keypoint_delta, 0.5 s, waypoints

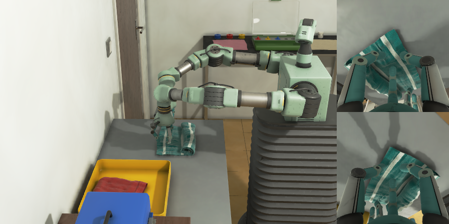R -33 1036 1948, -1 100 1, 100 2 -9, 38, tips 0 -27 146, 23 14 146, -24 14 146. L -43 1035 1777, -2 100 0, -100 -2 6, 38, tips 0 27 147, 23 -14 147, -23 -14 146. Base. Camera 1891, -1 45 89, 100 2 0

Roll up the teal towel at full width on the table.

R478534501508503498516497498t500500500i500500500m500500500 L476534502508503501516497499t500500500i500500500m500500500 B500500500
